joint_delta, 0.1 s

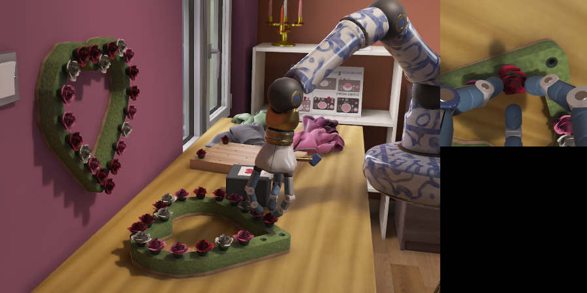R joints -56 50 -9 75 6 51 -37, 440 451 82, 9 4 -100, 9 99 5, 26, tips 0 -20 147, 18 10 146, -19 11 147. Torso joints 532. Base. Camera 300 1563 529, 21 -94 -27, -97 -23 1

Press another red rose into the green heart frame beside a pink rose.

R500501500501500498500492t500506497i493497497m507496496 B500500500
